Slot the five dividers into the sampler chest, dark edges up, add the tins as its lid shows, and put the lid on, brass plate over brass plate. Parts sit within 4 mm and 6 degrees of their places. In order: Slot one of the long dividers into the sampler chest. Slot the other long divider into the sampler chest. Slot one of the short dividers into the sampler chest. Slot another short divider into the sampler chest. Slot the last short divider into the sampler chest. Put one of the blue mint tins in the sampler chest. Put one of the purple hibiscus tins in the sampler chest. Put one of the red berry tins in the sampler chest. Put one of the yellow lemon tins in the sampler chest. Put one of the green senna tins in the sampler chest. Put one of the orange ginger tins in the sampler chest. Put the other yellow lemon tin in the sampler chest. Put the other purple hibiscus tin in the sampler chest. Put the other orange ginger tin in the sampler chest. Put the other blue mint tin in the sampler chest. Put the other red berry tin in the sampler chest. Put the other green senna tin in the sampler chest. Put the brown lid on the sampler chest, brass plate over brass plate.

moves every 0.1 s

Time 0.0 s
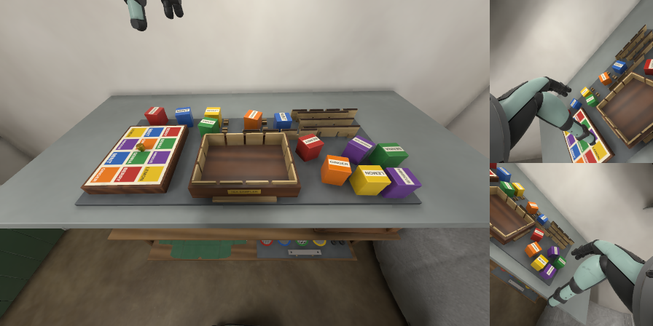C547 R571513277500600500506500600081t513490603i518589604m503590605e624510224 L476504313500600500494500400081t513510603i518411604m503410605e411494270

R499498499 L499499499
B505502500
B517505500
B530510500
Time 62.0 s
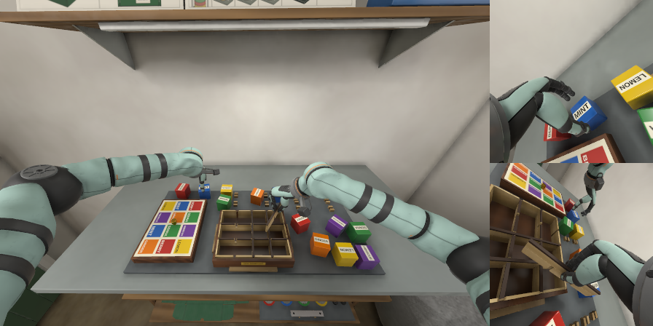C534 R524609342498600502421497561002t512530605i519543606m505546605e603575282 L456613380500600500519500402058t512496605i520425605m505426605e413549302

R449499479500471501500
R449499479500471501500
R450498479500471501500
R455499481500474501500
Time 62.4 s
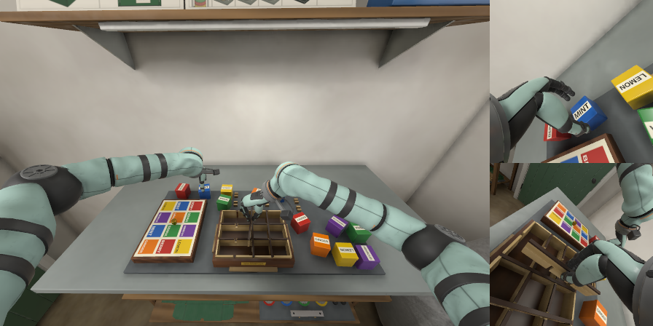C534 R502609333496600501402496521002t512530605i519543606m505546605e589577290 L457613380500600500519500402058t512496605i520425605m505426605e413549302

R463498484500478501500
R475498488500485501500
R487498493500492501500
hold
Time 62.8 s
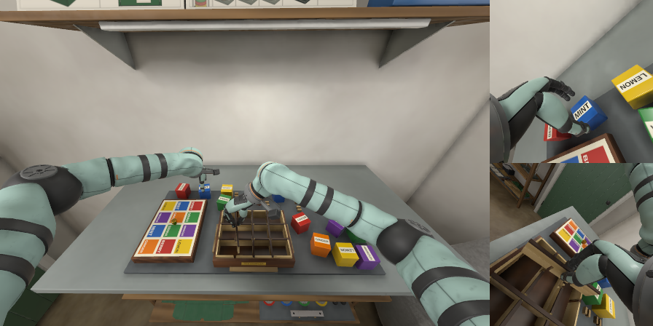C534 R492609329495600500400495501002t512530605i519543606m505546605e579578293 L457613380500600500519500402058t512496605i520425605m505426605e413549302

R500499499
R501499499
hold
hold
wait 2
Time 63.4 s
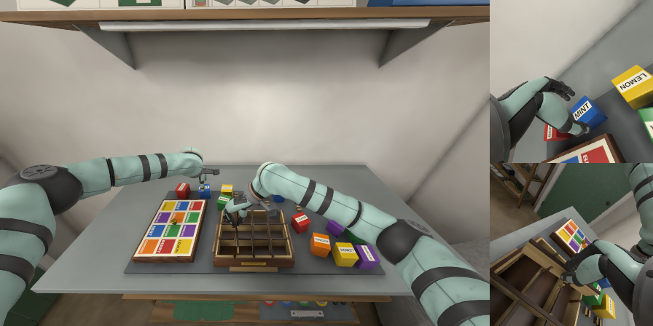C534 R492609329495600500400495502002t512530605i519543606m505546605e579578293 L457613380500600500519500402058t512496605i520425605m505426605e413549302

R502498499
hold
hold
hold
R500499499501501500500 L500502499
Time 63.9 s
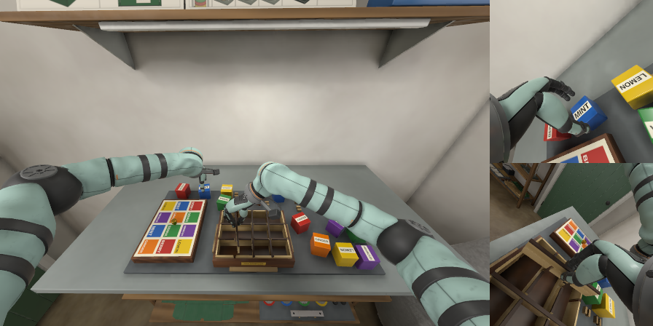C534 R493609329495600500400495502002t512530605i519543606m505546605e579578293 L457613380500600500519500402058t512496605i520425605m505426605e413549302

R500499499501503499500 L501505499t500498500i500502500m500503500
R501499499500505499500 L501508499t500496500i500504500m500505500
R501501499500507499500t503507498i501500499 L501511499500501500500i500504500
R500505499500507499500 L501508499t500496500i500505500m500505500
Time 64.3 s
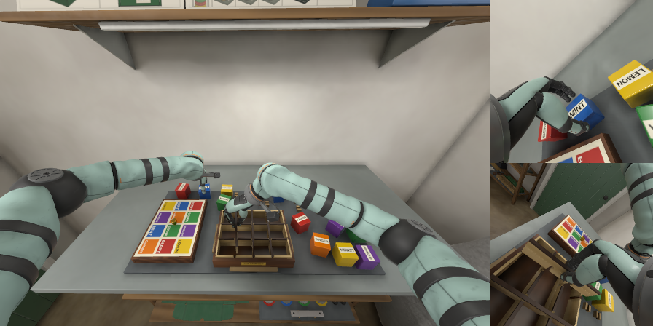C534 R493610329497600501400497509002t512530605i519543606m505546605e580578293 L457618380500600500518500402051t512493605i520429605m505430605e414551302

R500507499500506499500 L500503498t500496500i500505500m500505500
R500506498 L500500498i500505500m500505500
R501503498 Lt500496500i500505500m500505500
R501501499 Lt500501500i500505500m501500500
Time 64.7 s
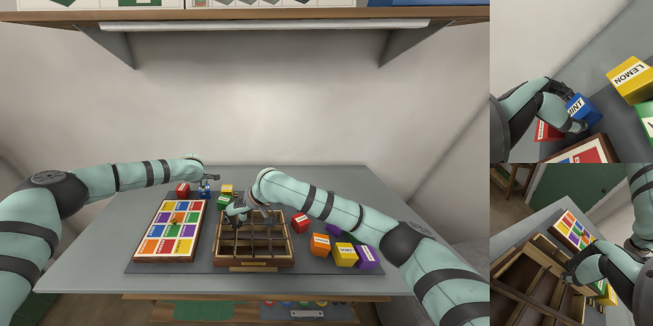C534 R493613329498600501401498514002t513530605i520543606m505546605e580579293 L457619380500600500518500402044t512490605i520434606m505434605e414552302

R502501499 Li500501500m501500500
R500500499 Lt500496500i500501500m500502500
R497500499 Lt501493499m500503499
R498500499 Li499502499
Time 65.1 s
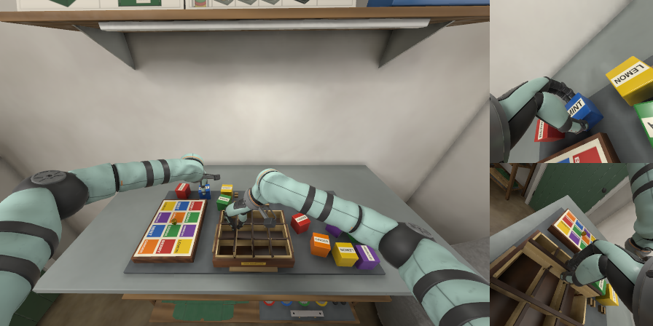C534 R492614329498600501401498514002t513530605i520543606m505546605e580580293 L457619380500600500518500402043t512490605i520435606m506435605e414552302

R501500499 Lt501493499i499503499m500503499
L500496499t500494500m500504500
R502499498 L501491499
L501481498
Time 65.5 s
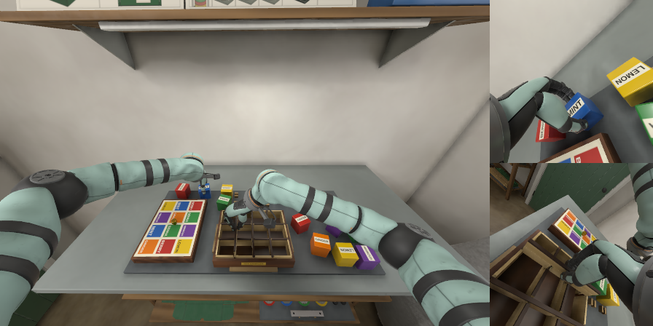C534 R493614329498600501401498514002t513530605i520543606m505546605e580580292 L457618380500600500518500402042t513490605i520435605m506435605e414551302

L500471498
L500468499
L501471499
L501480499
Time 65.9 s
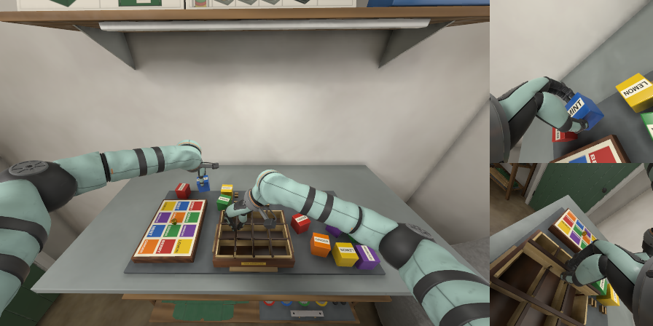C534 R493614329498600501401498514002t513530605i520543606m505546605e580580292 L457606380500600500518500402042t513490605i520435605m506435606e412546301

L501490499
L501495499
hold
hold
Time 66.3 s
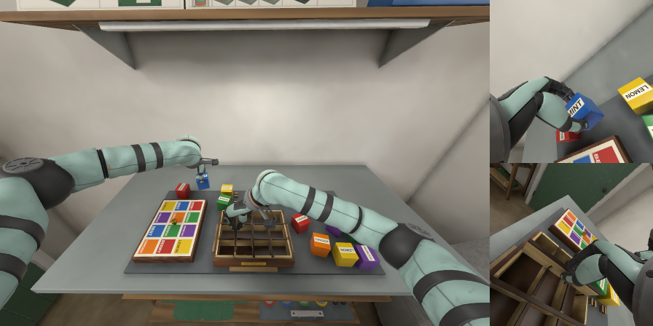C534 R493614329498600501401498514002t513530605i520543606m505546605e580580292 L457603380500600500518500402042t513490605i520435605m506435606e412544301

R499501499499500497500
R499504500498500495500
R499510500499500496500
R499515499499500498500t501505498m500499499
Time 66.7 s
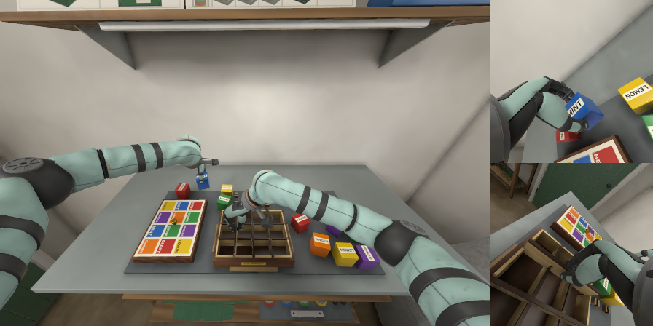C534 R492617330503600499401503514002t513530605i520543606m505546605e578579293 L457603380500600500518500402042t513490605i520435605m506435606e412544301

R500515498t500502500
R501511498t500499500i500501500m500501500
R501505499t500499500i500502500m500502500
Rt501499500i500503501 L500497498t499494499i500503500m500503499
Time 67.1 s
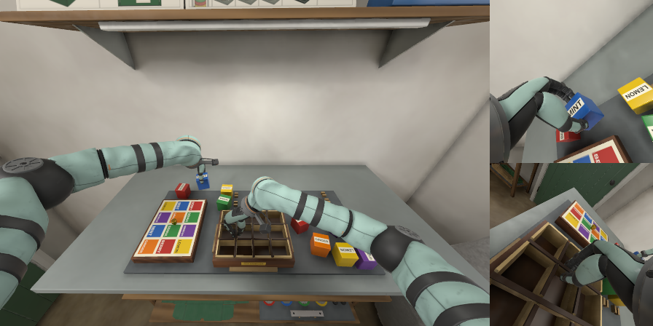C534 R492623329503600498401504514004t513529605i520543606m505547605e577582292 L457603380500600500518500402042t513490605i520435605m506435606e412544301

R500492499t501498500i500504501m500503500 L502492494500504500500
R501482499 L506488489501510500500e493493496
R501473499t500493499i499511499m500507500 L513487477501521500500
R504468499501501500500t500489499i500515500m500512500 L521488464501533500500
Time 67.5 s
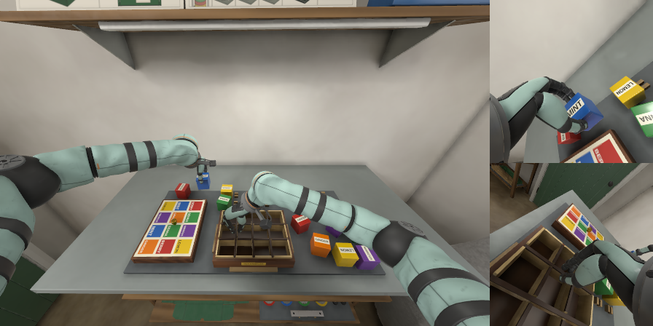C534 R492616329503600498401503514010t513526605i520547607m506550605e577578293 L460600375500600501501501400042t512490604i520435605m506435605e407542298

R514475500501504500500t499484499i500518499m500516500 L525492457502541500500
R526485500500507500500t499482500i500520499m500518500 L526496454502545500500
R540492502500510500500t500484500i500517499m500516500 L528498453501546501500
R551497504500512500500t500491500e539502482 L529499453501546501500
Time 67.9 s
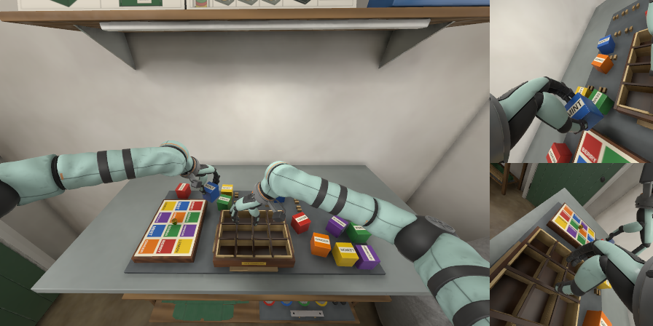C534 R503609330503600499403503524049t512508604i520569606m506570605e588574292 L471598356500600504440503420042t512490604i520435605m506435605e398543292

R555499504500513501500 L529499454502546501500
R554499504500514501500 L528499454502546501500
R554499504500514500500 L525501457501542502500
R554499503500514500500 L521505463501536501500
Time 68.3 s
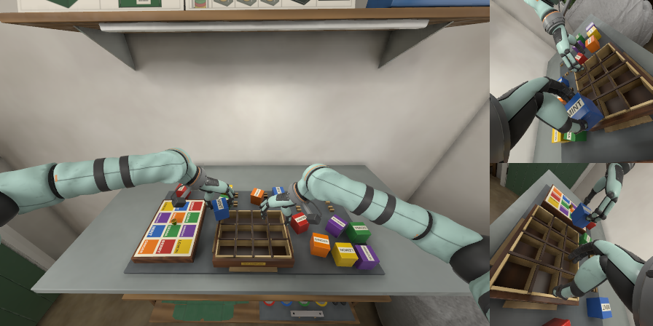C534 R527609333501600499410502544058t513504604i520574605m506575605e606574281 L482599336501600507403502476042t512490604i520435605m506435605e396547292

R554499503501514500500 L515512474500525501500
R553499504501514500500 L509515486500514501500
R553499504500514500500 L504511493500506500500
R554499504500514500500 L501505497
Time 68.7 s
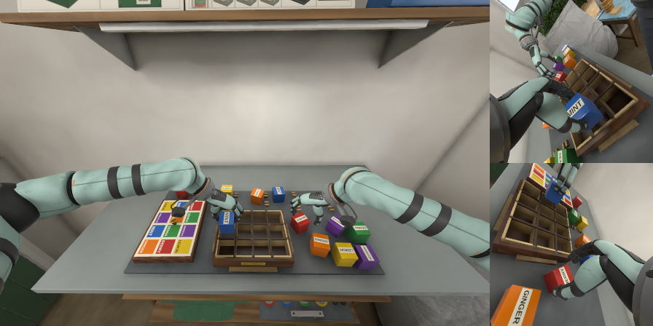C534 R551609335500600500422501563058t513504604i520574605m506575605e619570268 L487604329502600507400502501042t512490604i520435605m506435605e399553294

R553498504500513500500
R551499503500513500500 L499499499
R543505502500512500500
R533511502500509500500 Lt501494500m499504499
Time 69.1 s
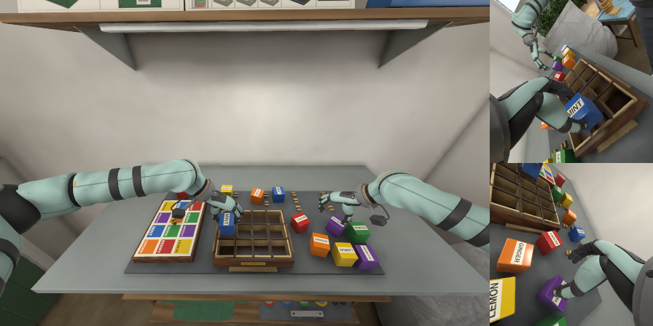C534 R573610336500600500436500577058t513504604i520574605m506575605e627567257 L487605329502600507400502501042t512490604i520435605m506435605e399553295

R520510501500505499500
R509506500500502499500
hold
R499499499
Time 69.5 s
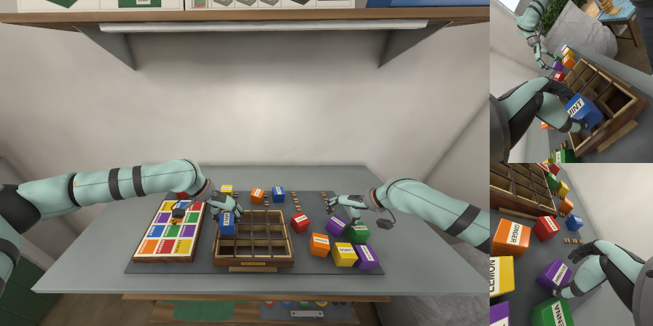C534 R579614337500600499440500580058t513504604i520574605m506575605e628567254 L487605329502600507400502501042t512490604i520435605m505436605e399553294

hold
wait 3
R498498499
hold
L498499499
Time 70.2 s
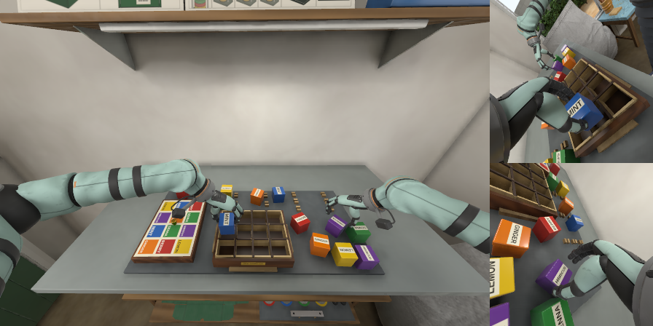C534 R579614337500600500440500580058t513504604i520574605m506575605e627567254 L487605329502600507400502501042t512490604i520435605m505436605e399553294

hold
L499498499
L500498499t500492500i500503500
R499501499 L499500499499500500500t500488499i500505500m500506499
R499505499501501500500t500504500i500497500m500497500 L499504499498500499500
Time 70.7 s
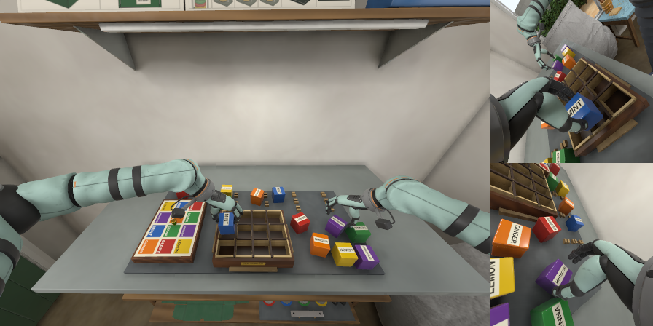C534 R579614337500600500440500580058t513504604i520574605m506575605e627567255 L486605329502600506400502501042t512490605i520435605m505436605e398553294

R500509499t500507500i500495500m500495500 L499510499498500499500t500488498i500506499m500507498
R500511498i500495500 L498516499
R499508499t500505500i500495500m500495500 L498520499
R499503499t500505500i500495500m500495500 L499520499t501491500i499504500m500505499e502510501
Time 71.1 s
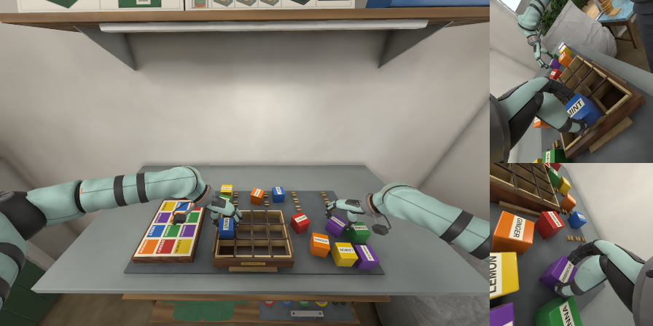C534 R579619337500600500440500580047t513510604i520569605m506570605e627570254 L486612329503600504400503501041t512490604i520436605m505436605e399558294

Ri500495500m500495500 L500514499t500497500i500501500m500501500
Rt500499500i500495500m500495500 L500507498t500501500i500499500m500499500
Rt500501500i500499500m500499500 L499502499i500498500m500498500
R499499499t500506500i500499500m500499500 L499499499t500501500i500498500m500498500
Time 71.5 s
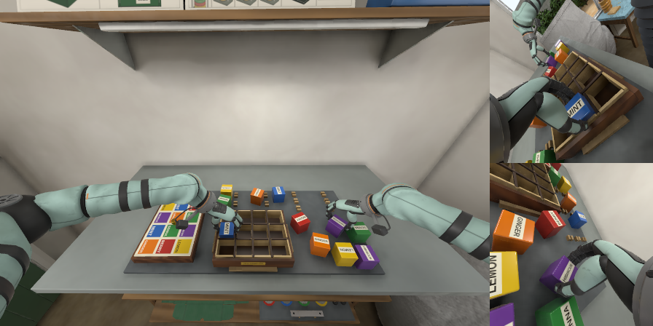C534 R579619337500600500440500580044t512509604i520565605m506566605e627570254 L486617329503600504400503501044t512491604i520435605m505435605e399560295

Rt501512499i500498500m500498499 L499493499t500502500i500497500m500497500
Rt501513499i500496500m500496499 L499488499t500503500
Rt501513499i500495500m500495499 L496484502499498499500t500506500i500492500m500492500
R499498499i500494499m500494499 L491483507499494499500t501504500
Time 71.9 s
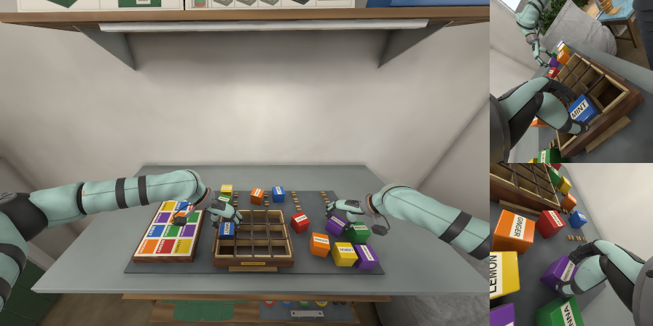C534 R579619337500600500440500580041t513512605i520566606m506566605e627570254 L485613330503600504400503500051t512494604i520431606m505431605e398557294

R499494499 L481489517499486500500t501502500
R499488499 L470495527499478500500
R497476499500499500500 L463498533499473500500
R492465500500497500500 L461499536499471500500
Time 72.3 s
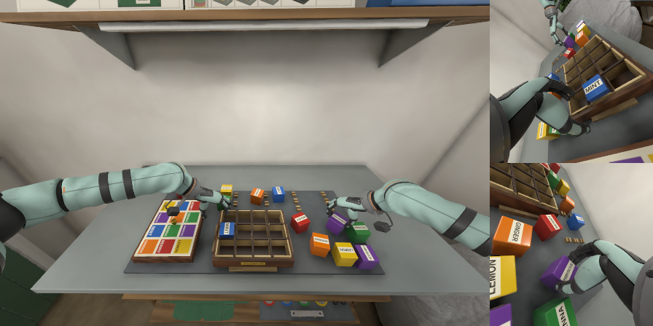C534 R578614337500600500440500580041t513512605i520566605m506566605e627567254 L474610341502600503405503470058t512496604i520426606m505426605e393554290

R479466501500492500500 L460499536499470500500
R465474502500486500500 L460499537499470500500e496491496
R454485503500482500500 L460499538499470500500e500491500
R448494504500480500500 L460498537500470500500
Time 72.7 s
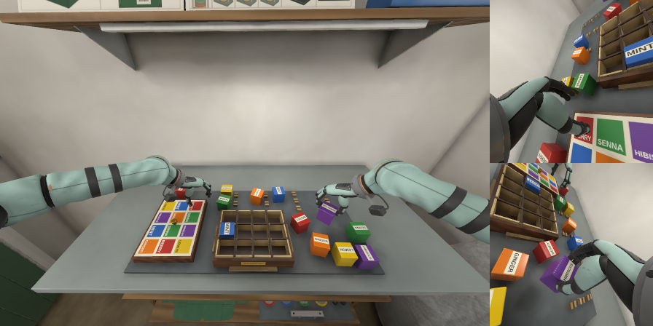C534 R564603338500600500426500567041t513512605i520566605m506566605e623566263 L456610358502600501428502430058t513496604i520426606m505426605e391550289

R446498504500479500500 L461498537500470501500
R445497504500478501500 L461498536500470501500
R446498503500478501500 L464499534500472501500
R446498503500479500500 L468499531500475501500
